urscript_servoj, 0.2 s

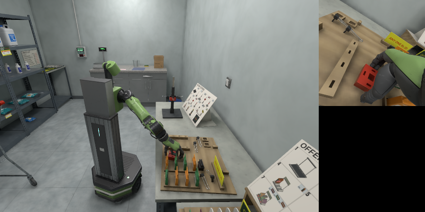R joints 129 126 60 -102 -55, -297 -681 880, 2 0 -100, 10 -99 0, 76, tips 15 1 125, 24 92 125, 6 93 125, -10 40 66. Torso joints 520. Base. Camera -1071 -858 1579, 86 30 -42, 34 -94 1
servoj([2.2567, 2.2052, 1.0489, -1.7787, -0.9636])
rq_move(53)
set_thumb([0.015, 0.001, 0.125])
set_index([0.024, 0.092, 0.125])
set_middle([0.006, 0.093, 0.125])
set_ring([-0.010, 0.040, 0.066])
set_torso([0.520])
set_base([0.000, 0.000, 0.0000])

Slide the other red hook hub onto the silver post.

servoj([2.2575, 2.2040, 1.0509, -1.7790, -0.9638])
rq_move(76)
set_thumb([0.015, 0.005, 0.125])
set_index([0.024, 0.086, 0.125])
set_middle([0.006, 0.088, 0.125])
set_base([0.000, 0.000, 0.0002])
